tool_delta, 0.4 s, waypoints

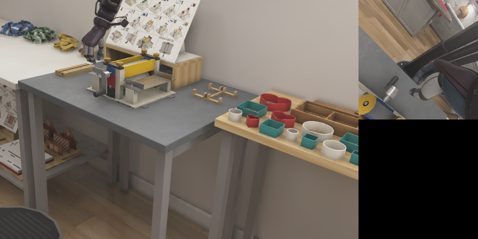R -272 428 1456, 2 98 19, -57 17 -80, 16, tips 13 25 105, 19 54 105, 5 53 105, -9 34 55, -18 32 50. Base. Camera 1415, 3 40 91, 100 -8 0

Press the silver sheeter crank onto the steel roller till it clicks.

R490525433499500500500t500500500i500501500r500500500l501500499 B500500500
